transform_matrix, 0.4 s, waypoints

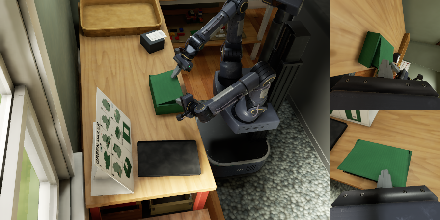R 471 -18 865, 52 19 -83, 35 -94 0, 0. L 494 197 898, 29 -82 -50, 25 -43 86, 0. Base. Camera 858 1285 2152, -17 -63 -76, -98 19 6
right matrix: 0.777 0.346 0.525 0.471 0.286 -0.938 0.195 -0.018 0.560 -0.001 -0.829 0.865; gripper: 0.000
left matrix: 0.923 0.253 0.291 0.494 0.377 -0.434 -0.818 0.197 -0.081 0.865 -0.496 0.898; gripper: 0.000
base: 0.000 0.000 0.000

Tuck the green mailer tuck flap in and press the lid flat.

right matrix: 0.780 0.346 0.521 0.469 0.286 -0.938 0.195 -0.016 0.556 -0.003 -0.831 0.830
left matrix: 0.979 0.144 0.142 0.520 0.199 -0.817 -0.541 0.197 0.038 0.558 -0.829 0.895
